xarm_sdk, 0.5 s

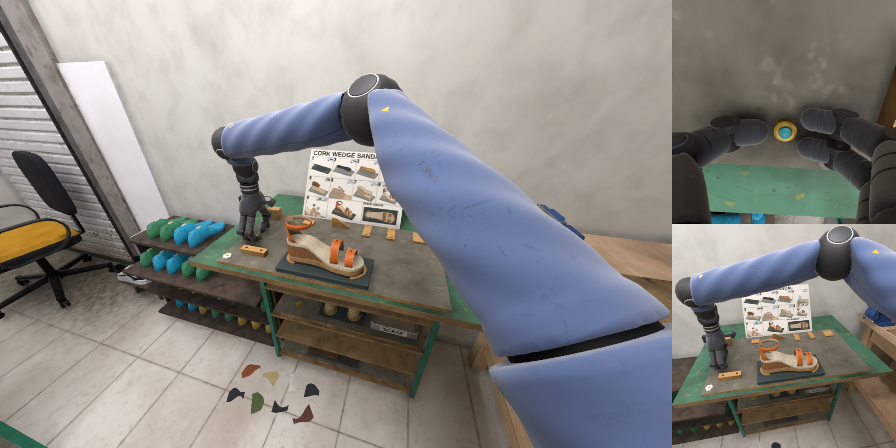R 897 154 14, 1 1 -100, -91 42 0, 28, tips 0 -26 158, 15 24 160, -15 24 160. Base. Head -9 30. Camera 146 -16 474, 85 -14 -50, -16 -99 0
arm.set_servo_cartesian([896.9, 154.3, 14.0, -179.8, 0.4, -115.1])
arm.set_gripper_position(155)
arm.move_thumb(0.0, -26.0, 158.5)
arm.move_index(15.2, 24.3, 159.6)
arm.move_middle(-15.2, 24.3, 159.8)
base.move(0.0, 0.0, 0.0)
head.move(-9.4, 29.7)

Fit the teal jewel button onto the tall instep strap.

arm.set_servo_cartesian([897.3, 154.5, 12.8, -179.7, 0.4, -115.1])
arm.set_gripper_position(86)
arm.move_thumb(0.0, -20.3, 158.5)
arm.move_index(15.2, 17.6, 159.5)
arm.move_middle(-15.2, 15.7, 159.7)
base.move(0.0, 0.1, 0.0)
head.move(-9.3, 29.8)
